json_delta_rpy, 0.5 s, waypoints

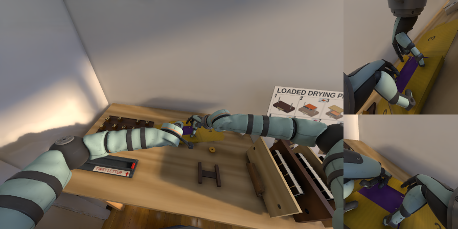R 558 -171 851, 3 42 -91, 100 -1 3, 56, tips 13 -10 102, 13 81 105, 5 37 62. L 535 -112 846, 20 -9 -98, -90 37 -22, 29, tips 18 -8 91, 14 -63 92, 5 -37 63. Base. Head -8 32. Camera 179 -13 1316, 72 -12 -68, -14 -99 3

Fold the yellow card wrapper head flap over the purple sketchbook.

{"right": {"position": {"x": 1.3, "y": -0.3, "z": 2.2}, "rotation": {"roll": -0.2, "pitch": -0.7, "yaw": 0.0}, "grip": 0.64, "thumb": {"thumb_x": -1.8, "thumb_y": 4.4, "thumb_z": 0.6}, "index": {"index_x": 0.3, "index_y": -0.3, "index_z": 0.7}, "middle": {"middle_x": -0.2, "middle_y": -0.1, "middle_z": 0.1}}, "left": {"position": {"x": 1.4, "y": -2.3, "z": -3.8}, "rotation": {"roll": -0.2, "pitch": -0.5, "yaw": 0.0}, "grip": 0.37, "thumb": {"thumb_x": 0.9, "thumb_y": 0.2, "thumb_z": 0.0}, "index": {"index_x": -0.4, "index_y": 0.2, "index_z": -0.1}, "middle": {"middle_x": 0.0, "middle_y": 0.1, "middle_z": 0.3}}, "base": {"forward": 0.2, "left": 0.1, "turn_left": 0.0}, "head": {"pan": 0.1, "tilt": -0.1}}
